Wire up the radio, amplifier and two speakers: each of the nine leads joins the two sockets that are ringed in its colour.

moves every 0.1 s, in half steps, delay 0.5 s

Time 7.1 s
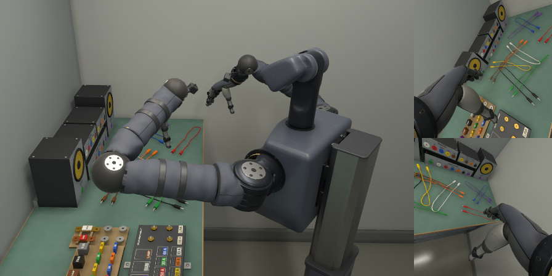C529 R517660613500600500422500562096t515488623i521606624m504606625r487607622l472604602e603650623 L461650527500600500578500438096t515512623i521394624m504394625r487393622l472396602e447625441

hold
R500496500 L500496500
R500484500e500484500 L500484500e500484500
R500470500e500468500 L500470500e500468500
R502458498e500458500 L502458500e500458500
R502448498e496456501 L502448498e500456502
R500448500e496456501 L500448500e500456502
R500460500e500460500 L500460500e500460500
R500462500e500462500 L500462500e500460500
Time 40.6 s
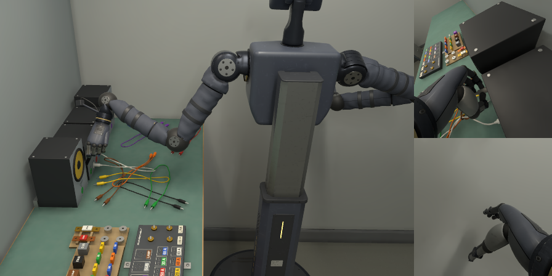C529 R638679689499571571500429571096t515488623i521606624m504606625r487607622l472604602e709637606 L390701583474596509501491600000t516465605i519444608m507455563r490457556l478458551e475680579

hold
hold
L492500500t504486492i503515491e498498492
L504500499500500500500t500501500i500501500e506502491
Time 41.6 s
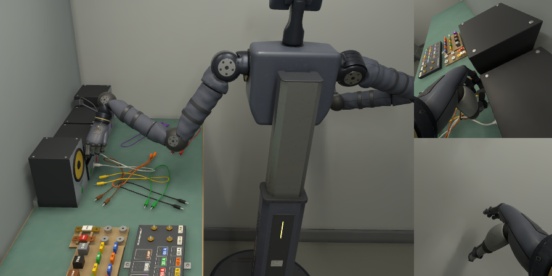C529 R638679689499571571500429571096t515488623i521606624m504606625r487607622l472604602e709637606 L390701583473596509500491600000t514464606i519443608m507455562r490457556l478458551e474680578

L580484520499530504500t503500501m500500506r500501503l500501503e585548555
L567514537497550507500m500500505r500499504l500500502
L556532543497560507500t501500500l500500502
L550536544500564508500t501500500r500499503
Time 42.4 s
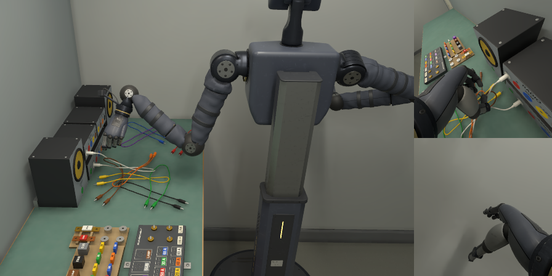C529 R638679689499571571500429571096t515488623i521606624m504606625r487607622l472604602e709637606 L410694588473595516529492596010t517471606i518435607m507457572r490459562l478461556e498691583

L548538545506562507500r500501501l500500501e529438361
L547538545508564507500e506424364
L547536545509564504500e479412374
L547538547509564504500e463412395
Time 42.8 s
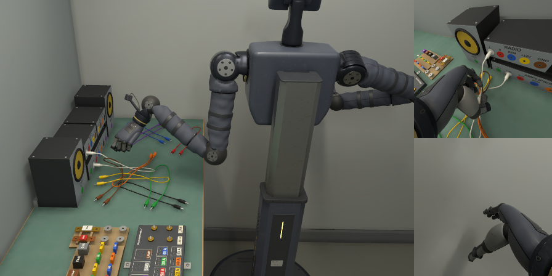C529 R638679689499571571499429571096t515488623i521606624m504606625r487607622l472604602e709637606 L421702599478593529570495571010t517471606i517435608m506456574r490459565l479461558e517690568

L547538545509562502500e458426427
L544534544511560502500e450440449
L534526536508548500500e450454466
L522520524504534501500e455466479
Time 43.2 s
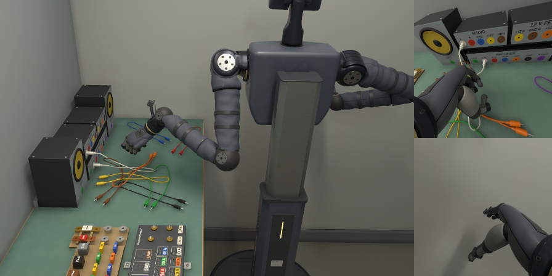C529 R638679688499571571499429571096t515488623i521606624m504606625r487607622l472604602e709637606 L431709608487591538593498537010t517471606i517435608m506457574r490460566l478461559e521680547

L511512512502518502500
L503504503502506500500
hold
hold
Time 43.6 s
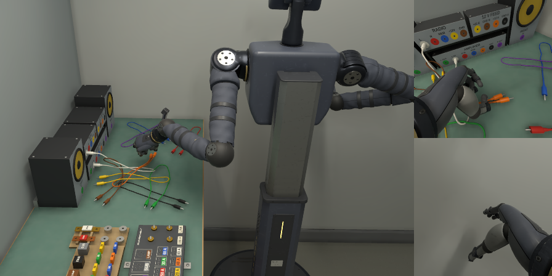C529 R638679689499571571499429571096t515488623i521606624m504606625r487607622l472604602e709637606 L442717619505589546600499491010t517471606i517435608m506457574r490460566l479461559e512664530

L502510520482498504500t500497500i500503500
L507522541465496508500t500497499i500503499
L511530559453494510500t501487495i502511495m500500497r500500498l500500498e471578582
L511536563449492511500t500498499i500503499m500499500r499500500l501500500e444566590
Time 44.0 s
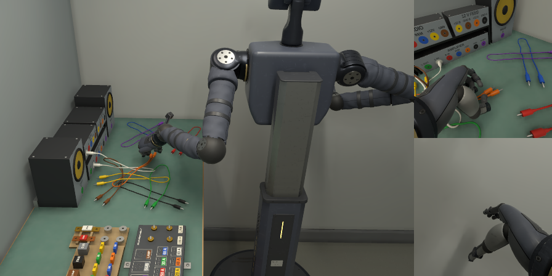C529 R638679689499571571499429571096t515488623i521606624m504606625r487607622l472604602e709637606 L445719622512587547597500475010t517471606i517435608m506457574r490460566l479461559e506659527

L505538542463494510500t501490495i502510495m500500498r500500499l500500499e460546570
L501536516483498506500t499504503i499497503m500500502r500500501l500500501e488526537
L502524502t500498500i500504500m499500500r500499500l500499500e499510515
Lt499507505i499494504m500500502r500500501l500500501
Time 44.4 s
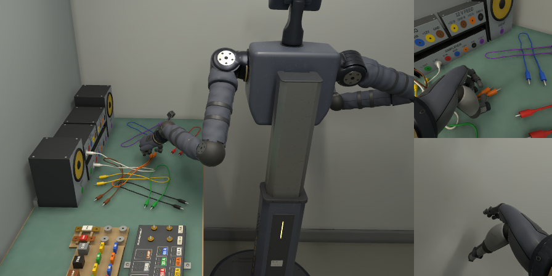C529 R638679688499571571499429571096t515488623i521606624m504606625r487607622l472604602e709637606 L446723627508594532597499477006t518468606i518438607m506457574r490460566l479461559e504671538

Lt498509505
Lt498511506m500500501
Lt499504502
Lt500502501
